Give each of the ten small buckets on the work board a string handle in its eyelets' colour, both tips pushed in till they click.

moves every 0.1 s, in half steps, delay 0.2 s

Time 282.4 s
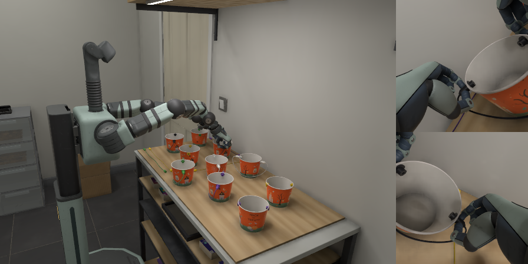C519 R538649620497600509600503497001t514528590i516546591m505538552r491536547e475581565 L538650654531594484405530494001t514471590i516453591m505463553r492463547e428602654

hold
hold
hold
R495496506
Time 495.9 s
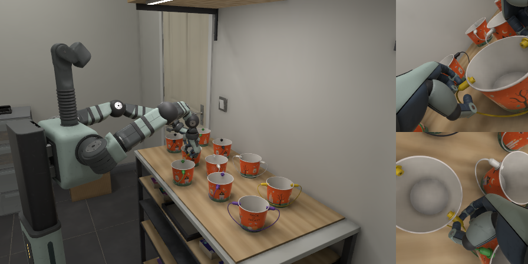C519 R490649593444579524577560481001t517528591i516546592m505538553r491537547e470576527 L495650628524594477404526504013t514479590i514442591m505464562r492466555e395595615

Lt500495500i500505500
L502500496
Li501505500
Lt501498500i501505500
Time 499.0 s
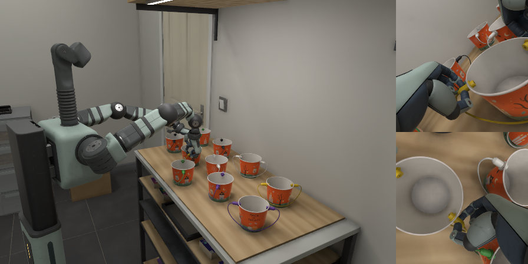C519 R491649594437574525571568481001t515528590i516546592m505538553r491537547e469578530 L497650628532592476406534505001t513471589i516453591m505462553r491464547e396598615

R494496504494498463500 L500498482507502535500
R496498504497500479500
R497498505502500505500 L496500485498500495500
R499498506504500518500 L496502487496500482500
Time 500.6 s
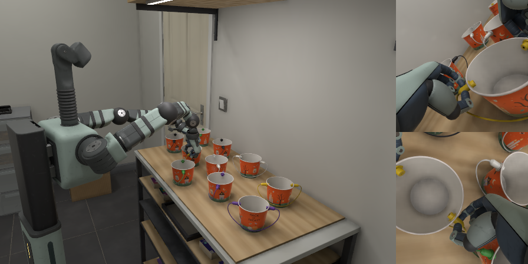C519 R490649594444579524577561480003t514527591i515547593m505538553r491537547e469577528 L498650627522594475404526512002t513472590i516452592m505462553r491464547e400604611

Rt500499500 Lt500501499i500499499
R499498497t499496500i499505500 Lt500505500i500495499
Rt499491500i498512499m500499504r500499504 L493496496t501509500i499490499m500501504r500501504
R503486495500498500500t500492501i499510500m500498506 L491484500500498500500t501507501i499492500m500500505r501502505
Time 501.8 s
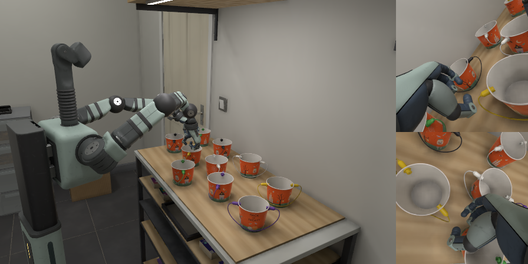C519 R490635588448583519584554493014t514520590i514558592m505537562r491534555e468566520 L495636632521595478402521499013t514479590i514442591m505463562r492466555e395589613

R493474474506474483500 L405474502498472508500
R494474472508470479500e509488451 L388472500497468510500
R492476471508468479500 L385472498499468511500
R495478470508468479500 L388474500498470513500
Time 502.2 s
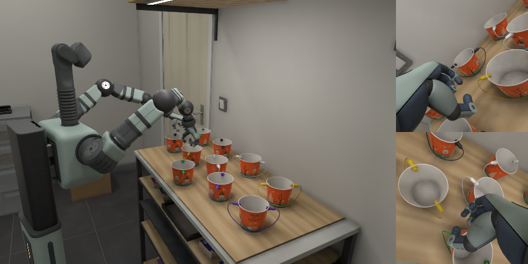C519 R489629583456588515590543511014t514521590i514558592m505537562r491534555e469561511 L477630634520596481404516478013t514479590i514442591m505463562r492466555e381568615

R496478471508470479500 L389474502498470513500
R496478473507470481500 L389474502499468511500e417450478
R496478473507470481500 L389474502499468511500e419456475
R494478472510468480500 L389472502497468510500
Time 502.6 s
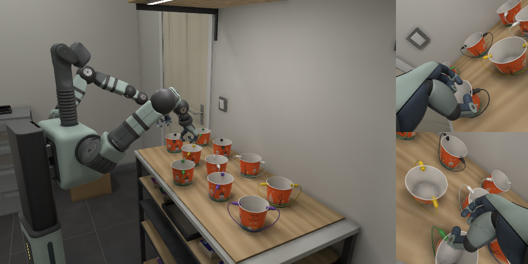C519 R489625578465593512590530531014t514521590i514558592m505537562r491534555e470559500 L456625635517597484409509459013t514479590i514442591m505463562r492466555e363552610

R495480470510468480500 L392472502497470510500
R497480470508470479500 L408476501499474511500
R496480471507472481500 L428482502500478509500
R496482476506476483500 L454490502499486506500
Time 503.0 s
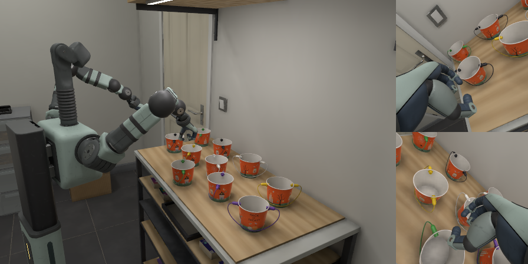C519 R488621571478597511583512555014t514521590i514558592m505537562r491534555e471558487 L430619635514598487422503437013t514479590i514442591m505463562r492466555e344543604

R497486483506480487500
R498490490504486493500
L500500500
L498498499
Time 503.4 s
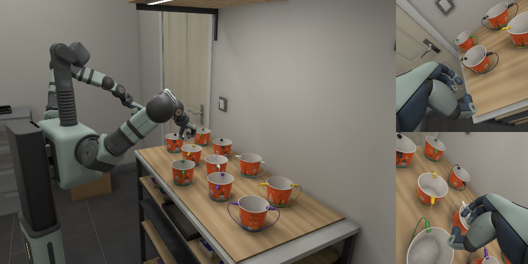C519 R488617567487598513573500568014t514521590i514558592m505537562r491534555e471559477 L422617635512599487428500430013t514479590i514442591m505463562r492466555e338541599

hold
hold
hold
hold
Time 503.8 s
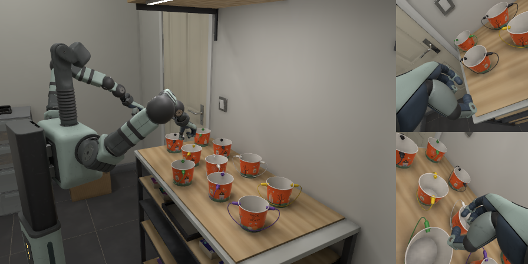C519 R488617567487598513572500569014t514521590i514558592m505537562r491534555e471560476 L422617636512599487428500431013t514479590i514442591m505463562r492466555e338541599

L501498498
hold
hold
hold
hold
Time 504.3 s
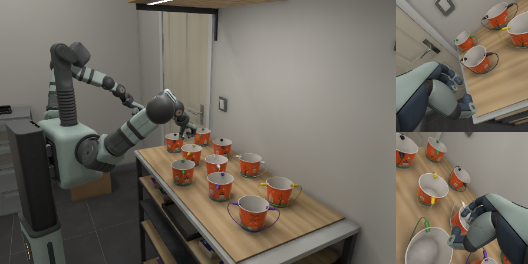C519 R488617567487598513572500569014t514521590i514558592m505537562r491534555e471560476 L423617636512599487428500431013t514479590i514442591m505463562r492466555e338541599

hold
hold
hold
hold
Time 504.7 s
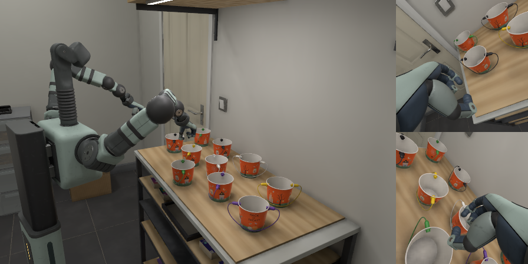C519 R488617567487598513572500569014t514521590i514558592m505537562r491534555e471560476 L423617635512599487428500431013t514479590i514442591m505463562r492466555e338541599

hold
hold
hold
hold
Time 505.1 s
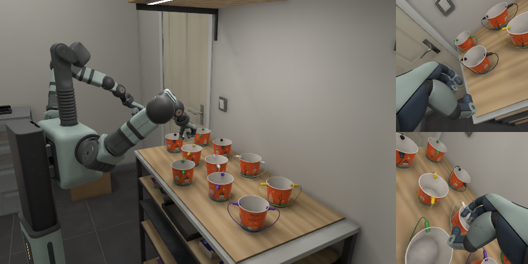C519 R488617567487598513572500569014t514521590i514558592m505537562r491534555e471560476 L423617636512599487428500431013t514479590i514442591m505463562r492466555e338541599

done
